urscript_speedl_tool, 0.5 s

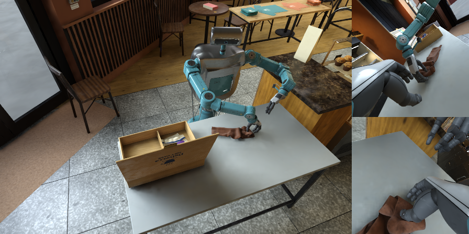R 525 1142 1002, -17 99 -3, 97 17 20, 35, tips 15 22 124, 21 71 125, 4 72 125. L 650 1030 1090, -21 95 -22, 66 31 69, 45, tips 15 -17 124, 21 -77 125, 4 -77 125. Base. Camera 1162, -1 70 71, 100 2 0

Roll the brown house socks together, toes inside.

speedl(in_tool([-0.002, -0.008, 0.004, 0.05, -0.01, 0.00]), a=5) # right
rq_move(198) # right
set_thumb([0.000, 0.012, 0.000]) # right
set_index([0.000, -0.017, 0.000]) # right
set_middle([0.000, -0.018, 0.000]) # right
speedl(in_tool([0.000, 0.000, 0.000, 0.00, 0.00, 0.00]), a=5) # left
rq_move(135) # left
set_thumb([0.000, 0.000, 0.000]) # left
set_index([0.000, 0.000, 0.000]) # left
set_middle([0.000, 0.000, 0.000]) # left
set_base([0.000, 0.000, 0.000])
